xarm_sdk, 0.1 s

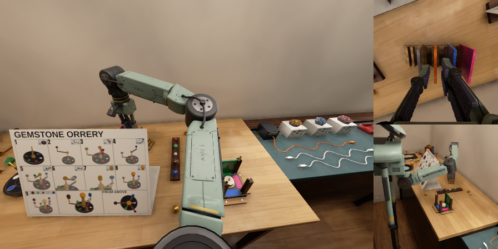R 695 334 117, 0 0 -100, 19 98 0, 22. Base. Camera 242 9 513, 78 8 -62, 10 -99 0
arm.set_servo_cartesian([694.8, 334.3, 116.7, 179.8, 0.0, 169.2])
arm.set_gripper_position(156)
base.move(0.0, 0.0, 0.0)

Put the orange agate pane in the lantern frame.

arm.set_servo_cartesian([694.8, 334.3, 97.7, 179.7, 0.0, 169.1])
